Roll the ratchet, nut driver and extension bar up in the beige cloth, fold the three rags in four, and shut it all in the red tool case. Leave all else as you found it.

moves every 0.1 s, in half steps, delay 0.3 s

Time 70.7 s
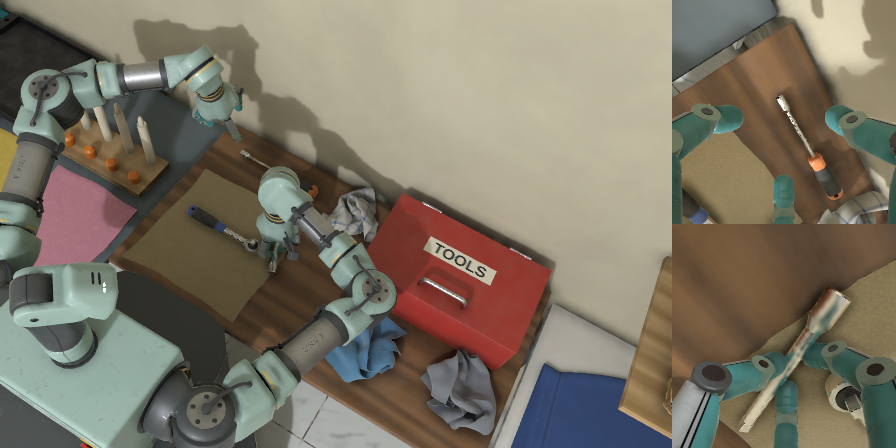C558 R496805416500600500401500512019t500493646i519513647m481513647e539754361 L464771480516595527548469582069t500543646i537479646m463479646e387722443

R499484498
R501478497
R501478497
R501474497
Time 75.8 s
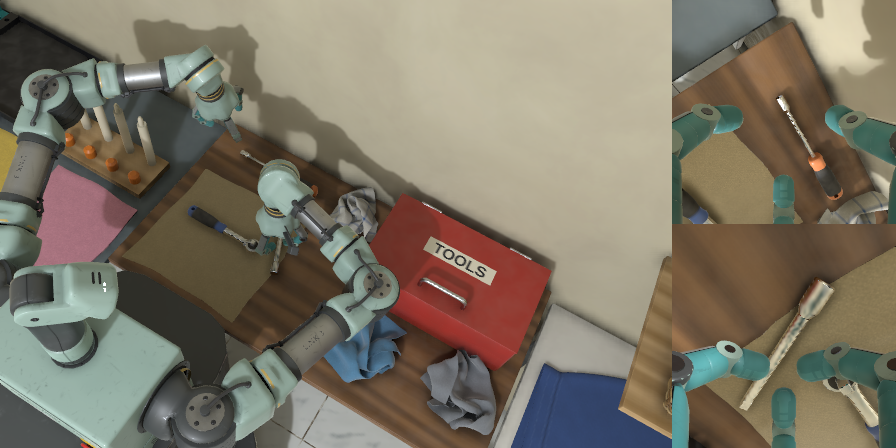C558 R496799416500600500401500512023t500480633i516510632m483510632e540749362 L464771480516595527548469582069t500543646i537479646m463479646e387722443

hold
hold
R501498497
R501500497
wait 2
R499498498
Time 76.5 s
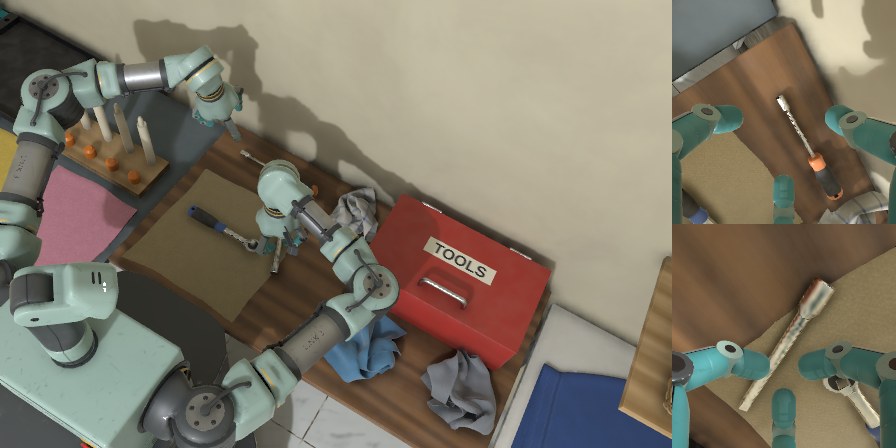C558 R496800416500600500401500512024t500480633i517510632m483510632e540749362 L464771480516595527548469582069t500543646i537479646m463479646e387722443

hold
hold
R499500498
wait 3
R499498498
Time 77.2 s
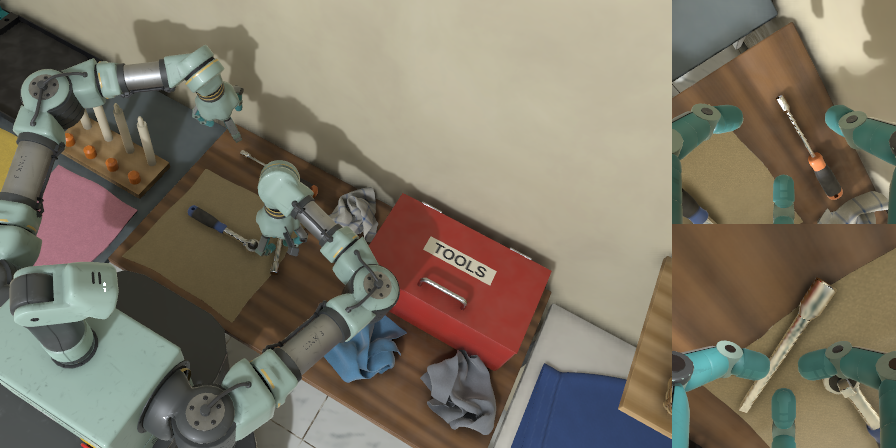C558 R496800416500600500401500512024t500480633i517510632m483510632e540750362 L464771480516595527548469582069t500543646i537479646m463479646e387722443

hold
hold
R499500498
hold
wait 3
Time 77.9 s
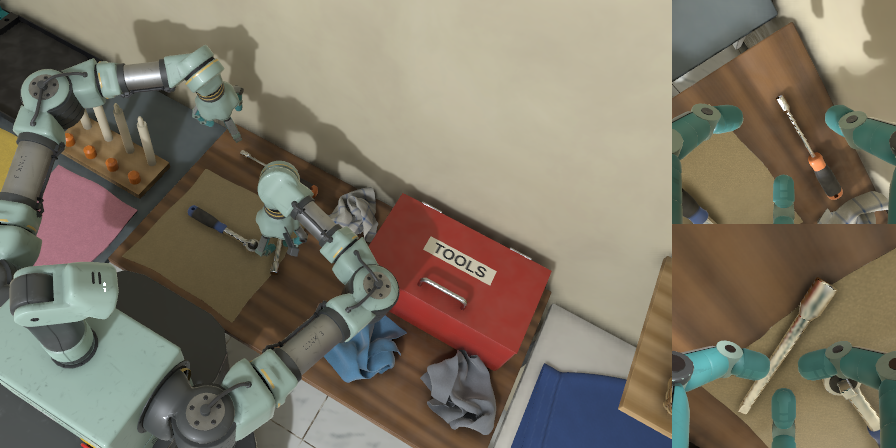C558 R496801416500600500401500512024t500480633i517510632m483510632e540750362 L464771480516595527548469582069t500543646i537479646m463479646e387722443

R501498497
hold
R501500497
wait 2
R499498498
hold
R498500497
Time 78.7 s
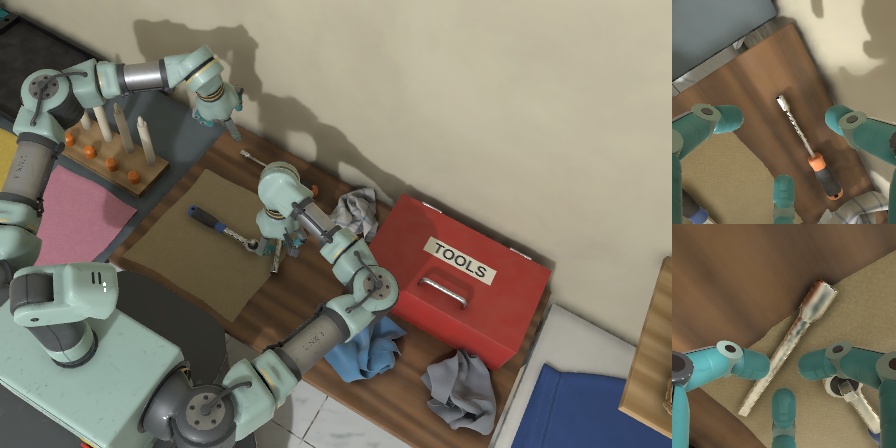C558 R496801416500600500401500512024t500480633i517510632m483510632e540751362 L464771480516595527548469582069t500543646i537479646m463479646e387722443

hold
hold
hold
R499498498
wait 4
R499500498t500497500i502501500m498501500
R499504498
R499510498t500498500i502501500m498501500
R499514498
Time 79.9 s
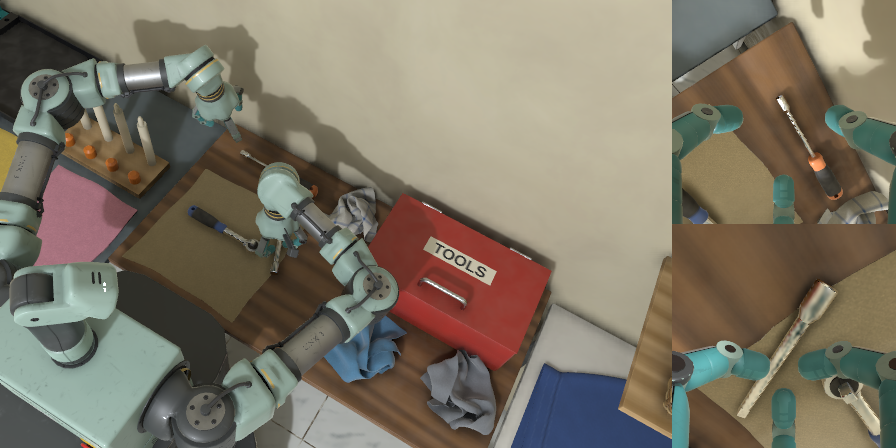C558 R496802416500600500401500512024t500480633i517510632m483510632e540751362 L464771480516595527548469582069t500543646i537479646m463479646e387722443

R499520498
R499522498
R499522498e495534499
R498520497e495532499
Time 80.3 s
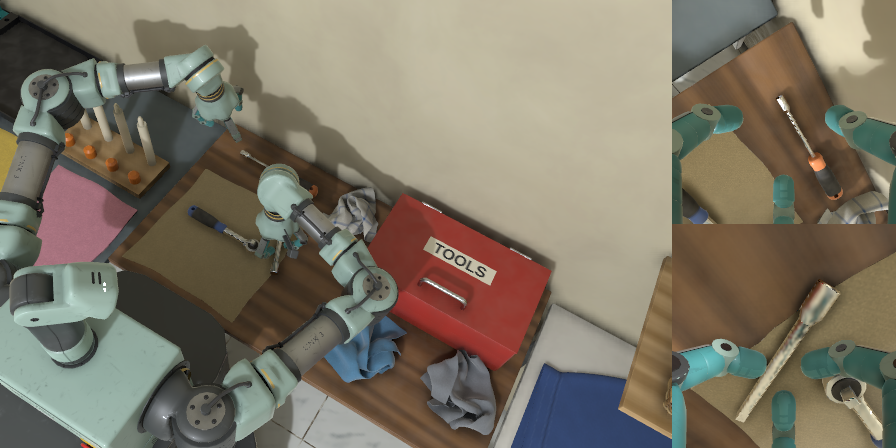C558 R496804416500600500401500512029t500478633i519511632m481511633e540753361 L464771480516595527548469582069t500543646i537479646m463479646e387722443

R498516497e498524497
R499510498
hold
hold
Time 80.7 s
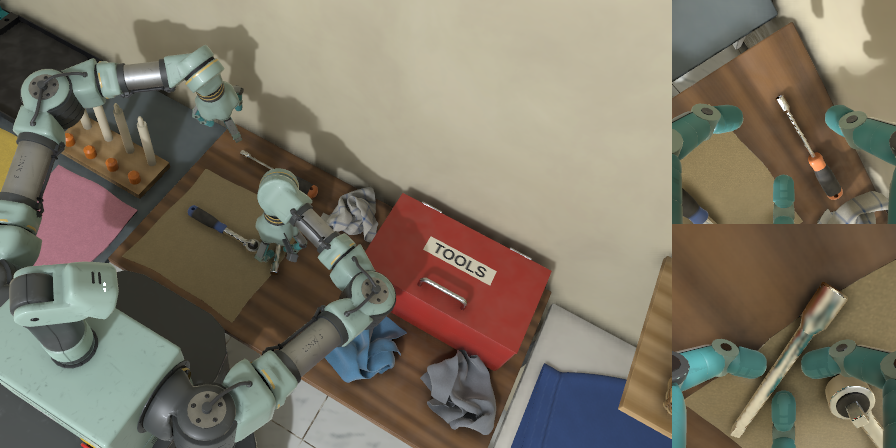C558 R496808416500600500401500512029t500478633i519511632m480511633e539757361 L464771480516595527548469582069t500543646i537479646m463479646e387722443

hold
Rt500505500i496498500m504498500
Rt500506500
Ri496498500m504498500
Rt500504500i496498500m504498500
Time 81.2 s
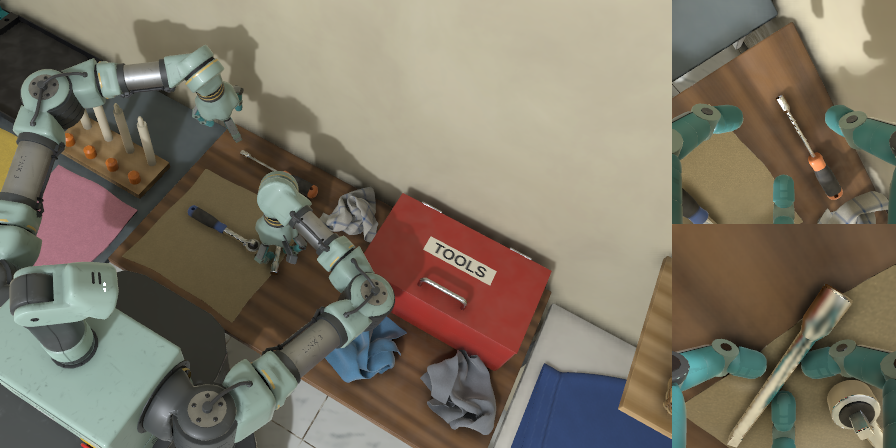C558 R496809416500600500401500512029t500478633i519511632m481511633e539758361 L464771480516595527548469582069t500543646i537479646m463479646e387722443

Rt500503500i496498500m504497500
Rt500499500i496497500m504497500
Ri501500500m505497500
Rm505497499
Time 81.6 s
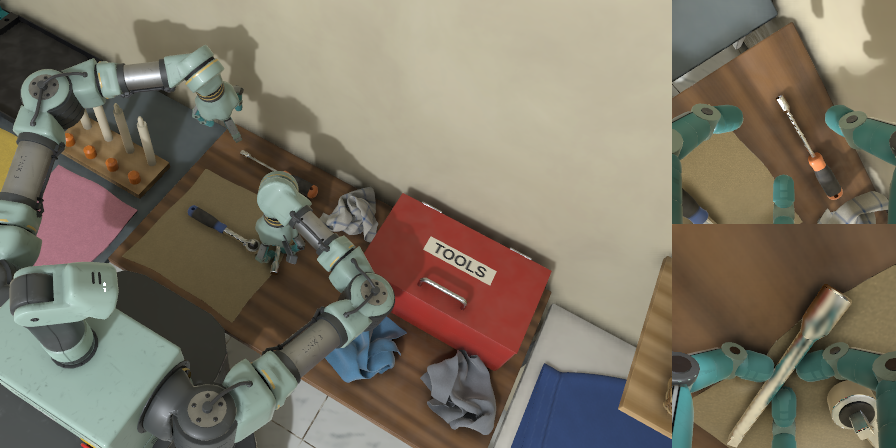C558 R496809416500600500401500512018t500484633i515509633m485509633e539758361 L464771480516595527548469582069t500543646i537479646m463479646e387722443

Rm505497499
Rm505496500
Rm505496500
Rm505496499
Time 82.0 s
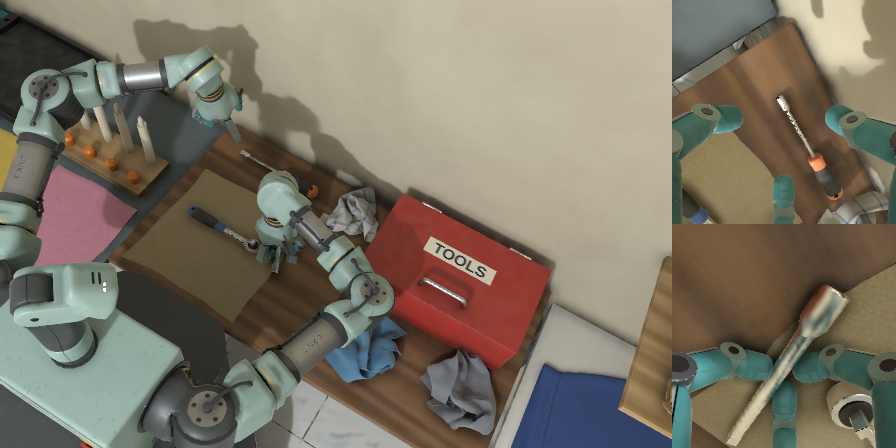C558 R496809416500600500401500512015t500482633i514508633m490507633e539758361 L464771480516595527548469582069t500543646i537479646m463479646e387722443

Rm505496499
Rm505496499
Rt500503498i497498498m503497497
Rt500506497i494497497m505495495
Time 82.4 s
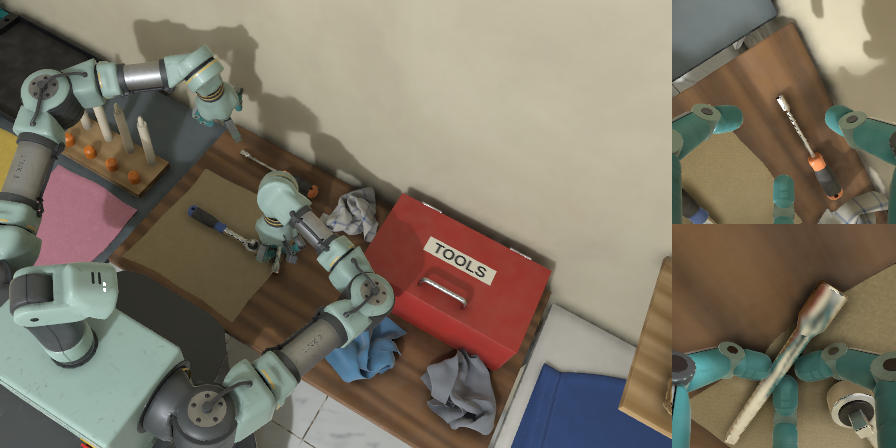C558 R495809416500600500401500512013t500481633i515509633m494505634e539758361 L464771480516595527548469582069t500543646i537479646m463479646e387722443

hold
hold
hold
R499496498
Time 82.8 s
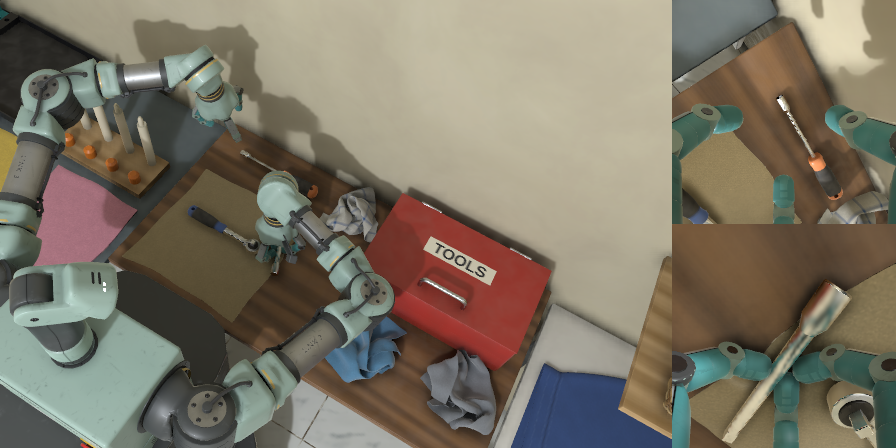C558 R496809416500600500401500512009t500482633i511507631m496505633e539758361 L464771480516595527548469582069t500543646i537479646m463479646e387722443

R499494498
R499490498
R499486498
R499482498
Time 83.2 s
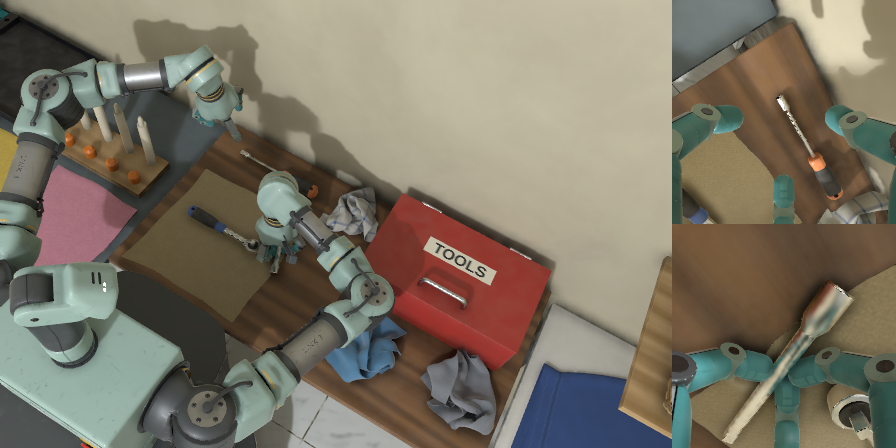C558 R496809416500600500401500512008t500482633i510507631m497505633e539757361 L464771480516595527548469582069t500543646i537479646m463479646e387722443

R501480497
R501480497
R501480497
R499482498
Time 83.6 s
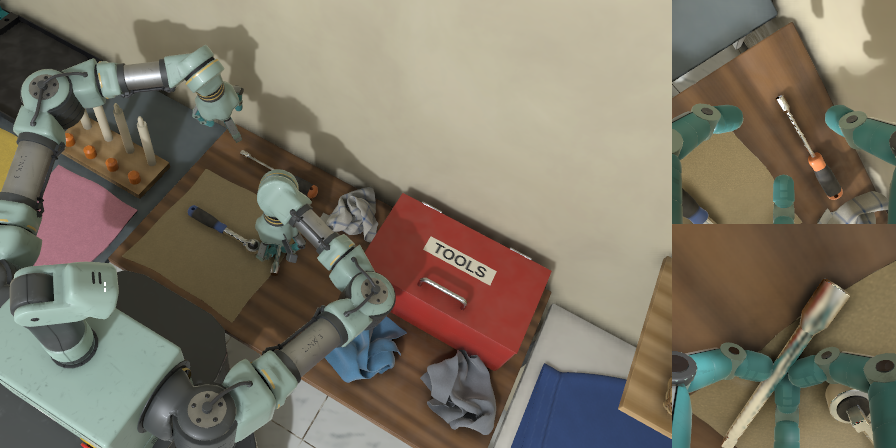C558 R495807416500600500401500512008t500482633i510506631m497505633e539756361 L464771480516595527548469582069t500543646i537479646m463479646e387722443

R499482498
R499486498
R499488498
hold
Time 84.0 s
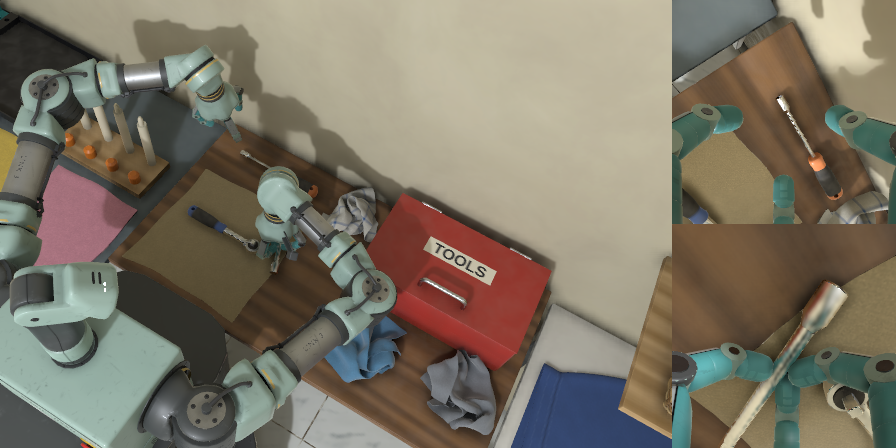C558 R496804416500600500401500512008t500483633i510506631m497505633e539753362 L464771480516595527548469582069t500543646i537479646m463479646e387722443

hold
hold
R497496499501496502500
R495494503501494502500
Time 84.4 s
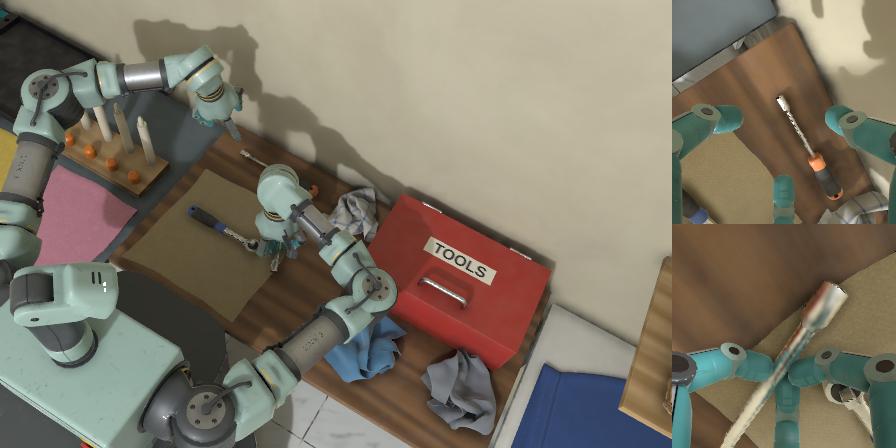C558 R496803416500600500401500512008t500483633i510506631m497505633e539752362 L464771480516595527548469582069t500543646i537479646m463479646e387722443

R490494506500486500500
R487492510500480500500
R483490515500474500500
R480488517500470500500
R476488519500468500500
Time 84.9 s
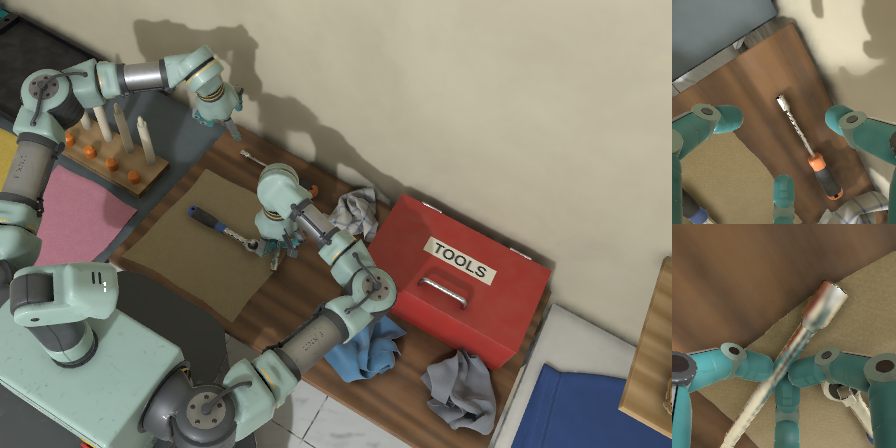C558 R495803417500600500400500507008t500483633i510506631m497505633e538753363 L464771480516595527548469582069t500543646i537479646m463479646e387722443

R476488519502466499500
R477488520502466499500
R479488519502468499500e472512524
R478490518500468500500e470512525
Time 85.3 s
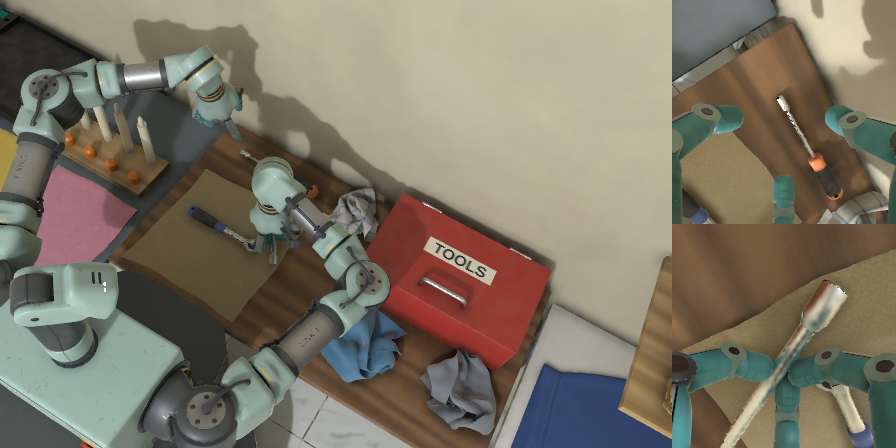C558 R491801420500600500401500489008t500483633i510506631m497505633e535753367 L464771480516595527548469582069t500543646i537479646m463479646e387722443

R475492517500468500500e471516522
R472496516500466500500
R472496516500466500500
R472498516500466500500
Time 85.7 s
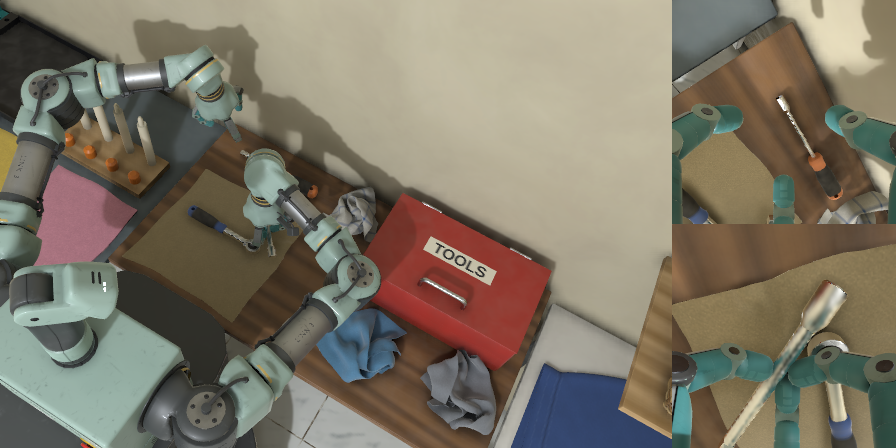C558 R487800424500600500405500470008t500483633i510506631m497505633e530754370 L464771480516595527548469582069t500543646i537479646m463479646e387722443

R472498516502466499500
R470498516502466499500
R470498516502468499500
R470498516500468500500
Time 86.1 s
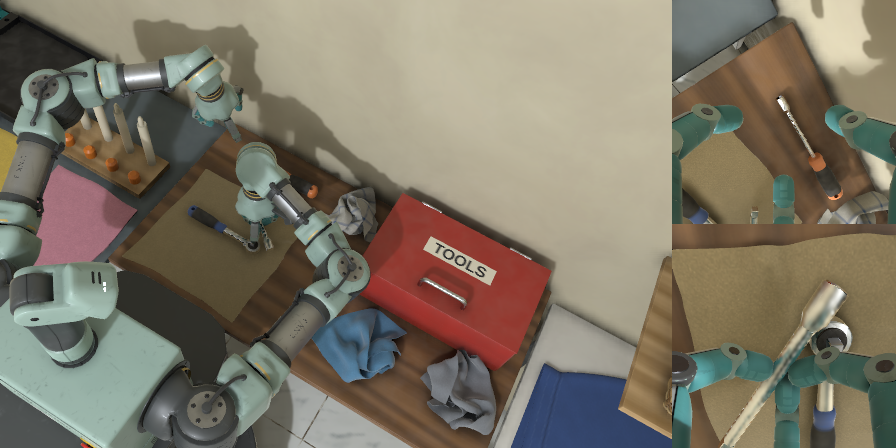C558 R483800427500600500413500451008t500483633i510506631m497505633e525756374 L464771480516595527548469582069t500543646i537479646m463479646e387722443

R471500515500468500500
R471500515500466500500
R470500516501466502500
R472498516503466501500
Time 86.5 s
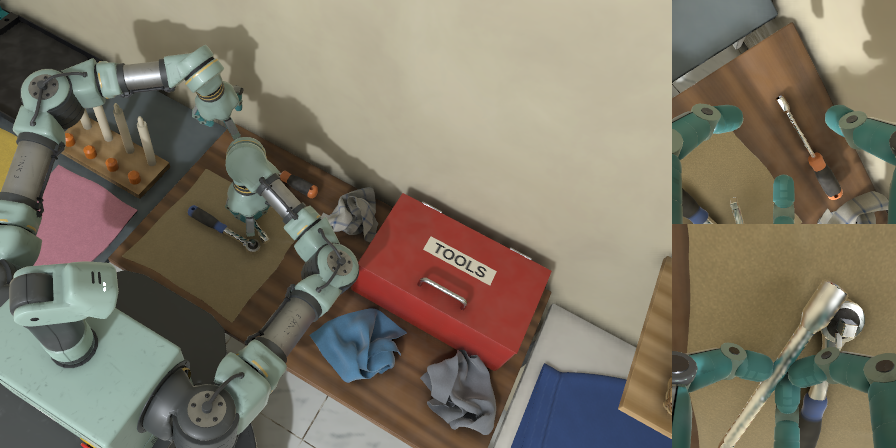C558 R478800430500600500424500435008t500483633i510506631m497505633e520757377 L463771480516595527548469582069t500543646i537479646m463479646e387722443

R471498515502468499500e459522517
R473500514502470499500e461520516
R475504513500472500500
R483508510500478500500
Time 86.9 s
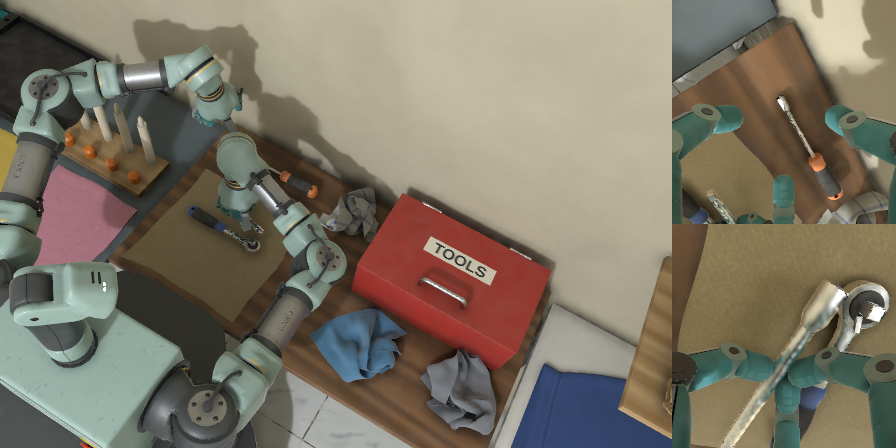C558 R473801433500600500439500421008t500483633i510506631m497505633e514760380 L463771480516595527548469582069t500543646i537479646m463479646e387722443

R487512505500486500500
R494518501
R496522498
R501522497
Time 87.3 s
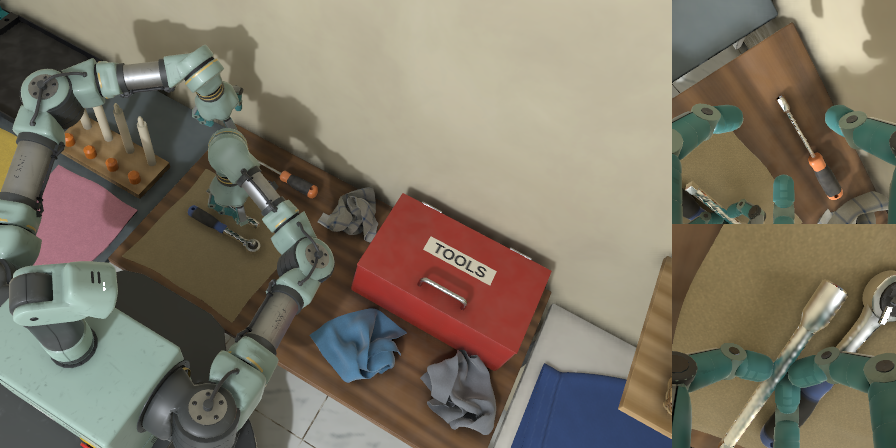C558 R469802436500600500452500412008t500483633i510506631m497505633e509763382 L463772480516595527548469582069t500543646i537479646m463479646e387722443

R501518497500498500500
R501512497
R501506497
hold
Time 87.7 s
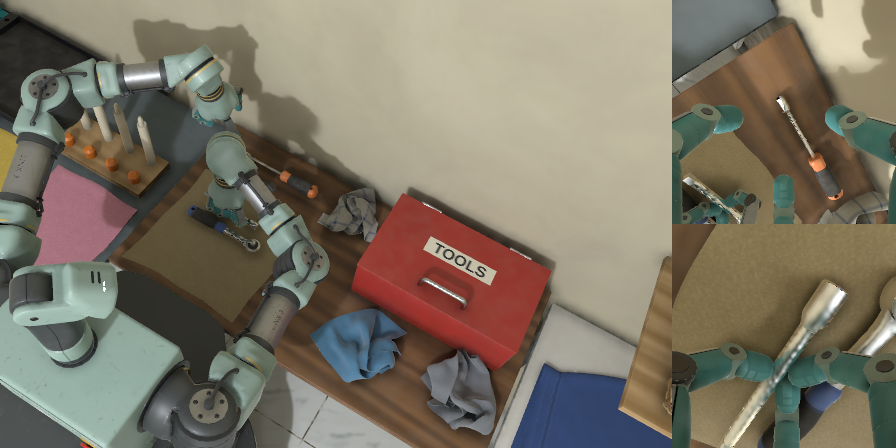C558 R468806436500600500454500411008t500483633i510506631m497505633e508766381 L463772480516595527548469582069t500543646i537479646m463479646e387722443

hold
R501498497
hold
hold
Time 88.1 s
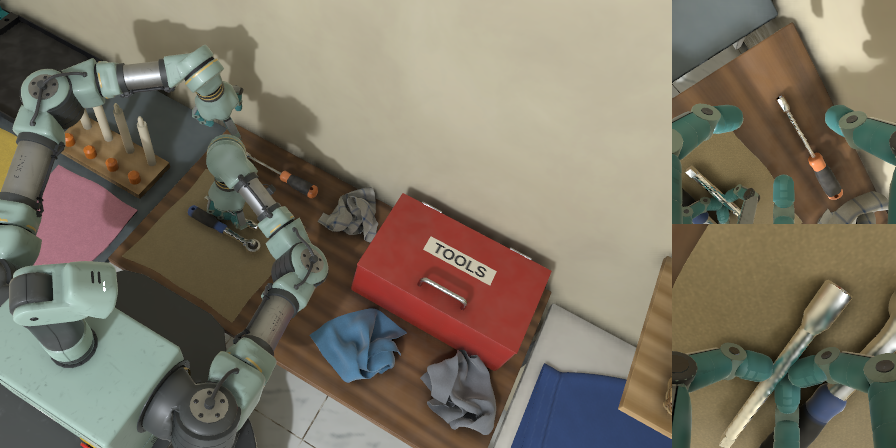C558 R468808436500600500454500411008t500483633i510506631m497505633e508767381 L463772480516595527548469582069t500543646i537479646m463479646e387722443

Rt500503499i499499500m502497498
Rt500501500i500499500m501500500
Rt500498500i501501500m499501500
Rt500497500i503502500m497501500
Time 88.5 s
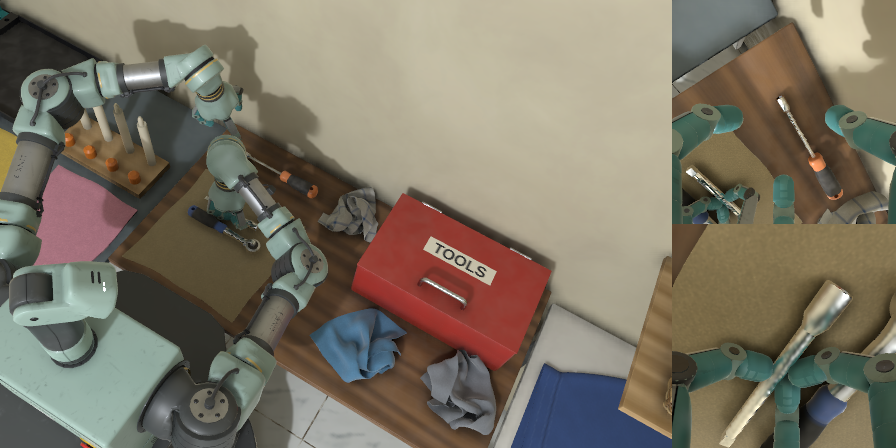C558 R468808436500600500454500411008t500483633i510506631m497505633e508767381 L463771480516595527548469582069t500543646i537479646m463479646e387722443

Rt500496500i504502500m496502500
Rt500493500i508504501m489505500
Rt500493500i508504501m484507500
Rt500497499
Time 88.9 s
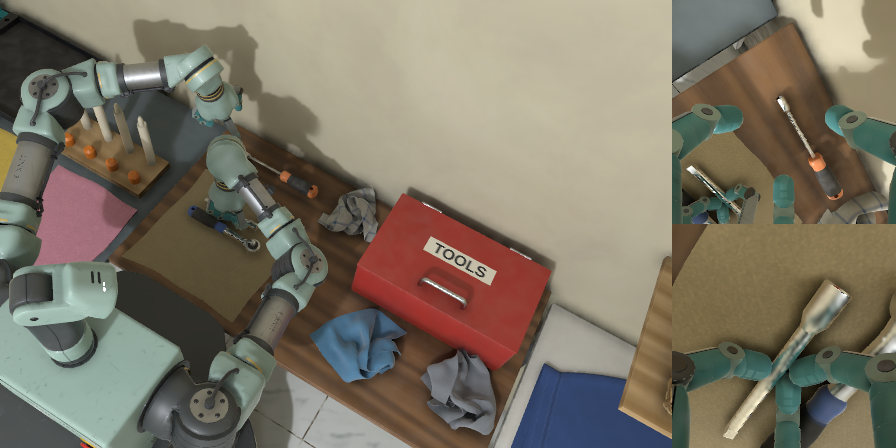C558 R468808436500600500454500411012t500480633i512507631m495506633e508767381 L463771480516595527548469582069t500543646i537479646m463479646e387722443

Rt500500499i504502501m489504500
Rm493503500
Rm495502500
hold
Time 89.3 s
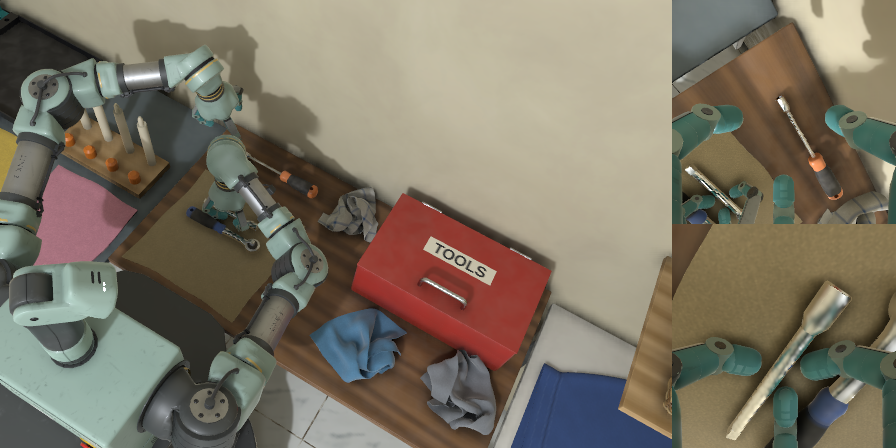C558 R468808436500600500454500411032t500474633i520511632m481512633e508767381 L463772480516595527548469582069t500543646i537479646m463479646e387722443

hold
hold
R500492496
R500486496m500501500
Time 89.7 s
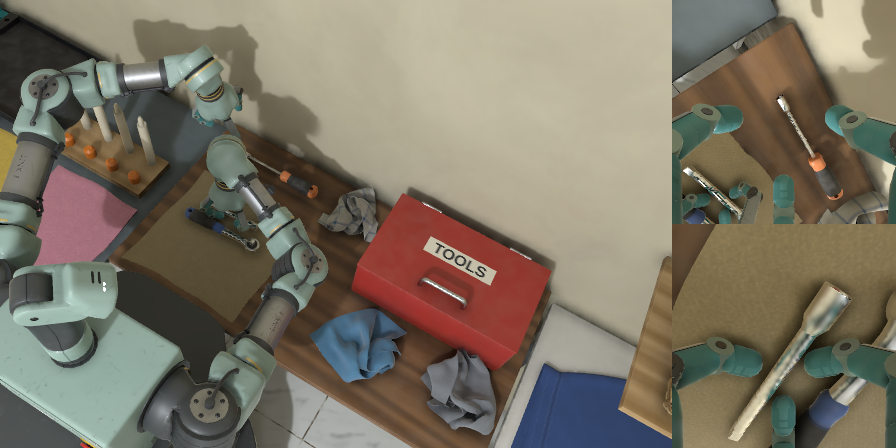C558 R468808436500600500454500411035t500475632i521512632m476513632e508767381 L463772480516595527548469582069t500543646i537479646m463479646e387722443

R501476497
R501466497m502499500
R505454497
R510450494m502499500
